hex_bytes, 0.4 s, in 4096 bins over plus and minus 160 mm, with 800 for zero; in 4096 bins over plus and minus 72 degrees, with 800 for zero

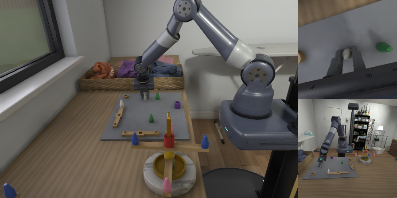R -47 499 1051, 2 94 34, 100 0 -5, 21. Camera 524, -2 44 90, 100 5 0

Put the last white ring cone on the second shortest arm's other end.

8377F373A800800800E85
